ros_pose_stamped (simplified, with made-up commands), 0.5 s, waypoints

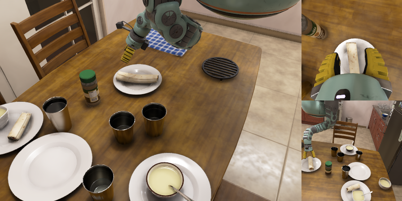R 312 -282 148, 46 -18 -87, -38 -93 -1, 57. Camera 450 650 754, -18 -70 -69, -96 26 -1
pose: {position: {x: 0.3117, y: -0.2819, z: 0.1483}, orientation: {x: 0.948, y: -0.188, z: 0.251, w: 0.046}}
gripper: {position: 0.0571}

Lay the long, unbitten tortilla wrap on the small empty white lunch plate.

finished: true
